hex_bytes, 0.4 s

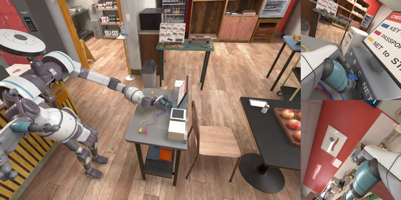R -347 351 232, 94 -3 -33, -33 -5 -94, 119, tips 21 -14 152, 30 130 154, 6 130 155. L 129 960 1047, 81 56 -16, -19 0 -98, 4, tips 19 -41 153, 24 -75 155, 9 -55 79. Base. Camera 1023, -4 65 76, 100 6 0

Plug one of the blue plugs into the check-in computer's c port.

8008008008008008000008008008008008008008008008007D97EB7CC7DA7FD816FFF800800800800800800800800800800800800
